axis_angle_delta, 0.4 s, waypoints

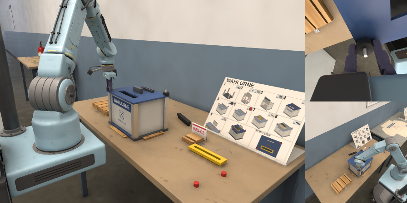R 410 320 1007, 0 -1 -100, -18 -98 1, 30. Camera -97 -738 1297, 58 76 -31, 80 -60 1

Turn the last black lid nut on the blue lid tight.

position: 1.1 -1.0 0.1; rotation: 0.00 0.00 -1.00 53.9; gripper: 0.0
